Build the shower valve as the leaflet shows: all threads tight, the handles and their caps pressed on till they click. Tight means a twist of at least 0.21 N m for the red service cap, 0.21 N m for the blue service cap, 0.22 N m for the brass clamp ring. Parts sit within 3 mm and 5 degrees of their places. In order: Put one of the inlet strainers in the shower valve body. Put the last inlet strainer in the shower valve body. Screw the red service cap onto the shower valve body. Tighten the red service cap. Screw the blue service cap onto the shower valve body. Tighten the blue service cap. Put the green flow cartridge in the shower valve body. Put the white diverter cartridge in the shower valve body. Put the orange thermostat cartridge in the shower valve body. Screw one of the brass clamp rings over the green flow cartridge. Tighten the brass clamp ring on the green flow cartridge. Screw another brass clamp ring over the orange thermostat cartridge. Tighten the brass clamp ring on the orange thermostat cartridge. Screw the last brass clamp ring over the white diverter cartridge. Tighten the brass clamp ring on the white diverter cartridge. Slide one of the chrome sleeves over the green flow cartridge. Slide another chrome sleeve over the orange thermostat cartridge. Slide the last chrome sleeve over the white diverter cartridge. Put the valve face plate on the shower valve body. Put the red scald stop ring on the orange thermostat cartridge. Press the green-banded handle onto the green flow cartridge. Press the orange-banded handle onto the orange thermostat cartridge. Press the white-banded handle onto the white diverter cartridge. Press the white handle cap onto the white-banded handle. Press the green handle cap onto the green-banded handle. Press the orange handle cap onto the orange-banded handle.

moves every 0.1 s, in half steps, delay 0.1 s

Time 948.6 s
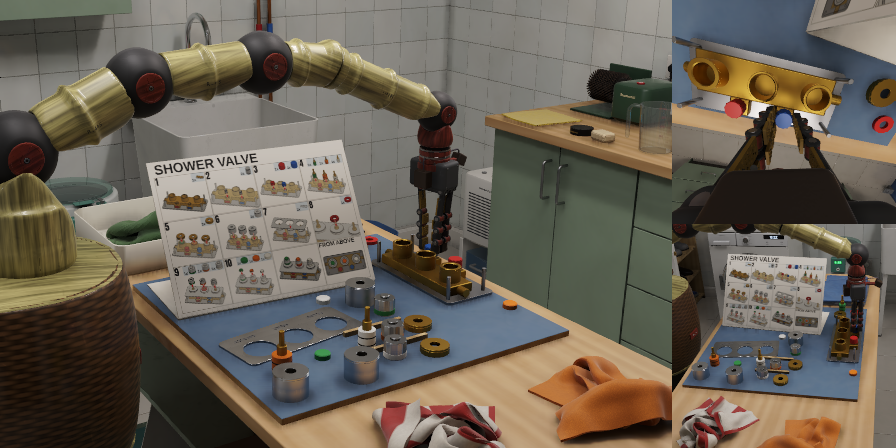C519 R550671720500600500427500568027e466567665

R498496497500458500500
R497496495500412500500
R495494496500390500500
R495494496500386500500
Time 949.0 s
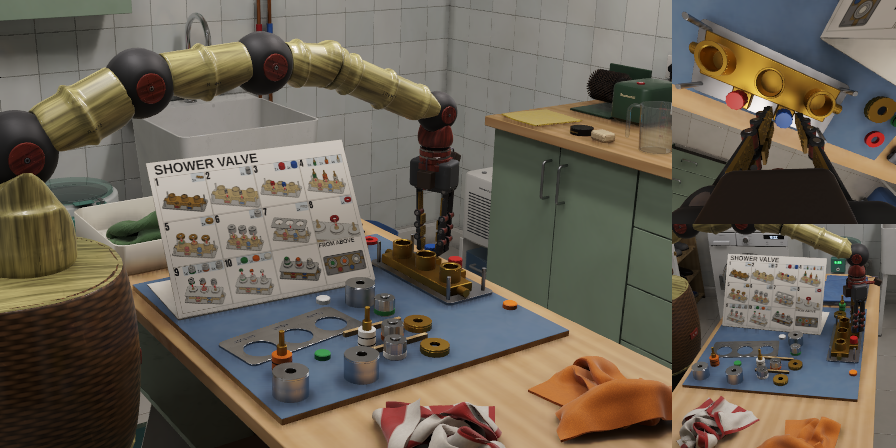C519 R550672720500600500410500544035e466567665

R498496497500384500500
R498498497500384500500
R498496497500386500500
R497494495500386500500
